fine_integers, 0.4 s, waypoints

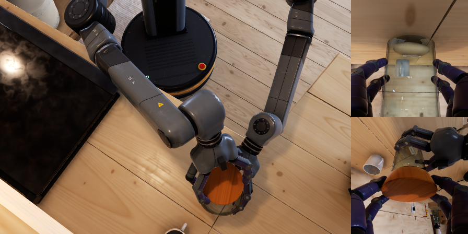R 910 -11 239, 55 14 -82, -25 97 0, 94, tips 23 -57 176, 22 56 176, -22 57 176, -22 -58 176. L 934 -4 68, 61 -61 -51, 71 70 0, 103, tips 22 63 176, 22 -59 176, -22 -58 176, -22 64 176. Camera 945 -141 1101, -27 5 -96, 20 98 -1
91028,-1142,23856,-3222,25205,1016,9448,2253,-5741,17562,2211,5627,17573,-2211,5668,17572,-2211,-5784,17552,93409,-387,6779,8240,19706,-4703,10257,2208,6259,17615,2211,-5918,17575,-2211,-5809,17591,-2211,6390,17602

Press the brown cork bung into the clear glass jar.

91816,-1034,23718,-3172,25170,979,8026,2227,-2247,17000,2211,414,16376,-2211,619,16399,-2211,-494,16384,93329,-422,6783,8233,19691,-4730,8904,2211,2504,17209,2211,-711,16570,-2211,-598,16494,-2211,1039,16783
